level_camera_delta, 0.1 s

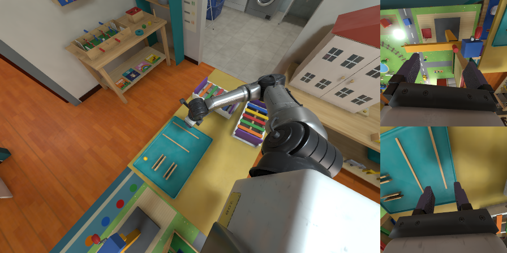R 8 638 333, -15 98 13, 64 0 77, 44. L -368 467 -279, -4 100 9, 76 -2 65, 94. Base. Head -57 64. Camera 796, 0 90 43, 100 0 0

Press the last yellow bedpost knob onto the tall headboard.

R456511470501490502500 L500500500500500500500 B500500500 E501500
